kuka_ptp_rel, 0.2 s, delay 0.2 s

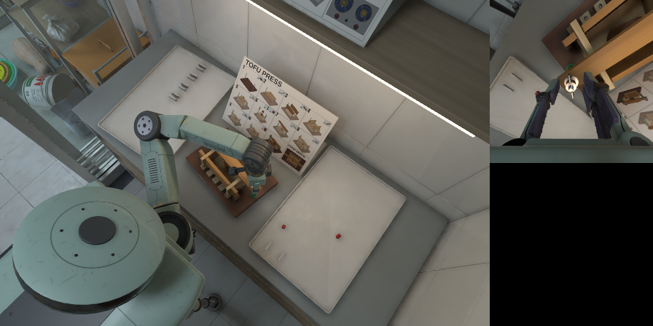R joints -57 104 62 128 61 102 149, 545 -64 163, 0 0 -100, 73 68 0, 42. Torso joints 616. Base. Camera 234 -267 1212, 31 24 -92, 63 -77 1

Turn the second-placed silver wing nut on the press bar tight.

PTP_REL {A1 -4.18, A2 -0.33, A3 0.09, A4 -0.16, A5 0.32, A6 0.38, A7 -3.75}
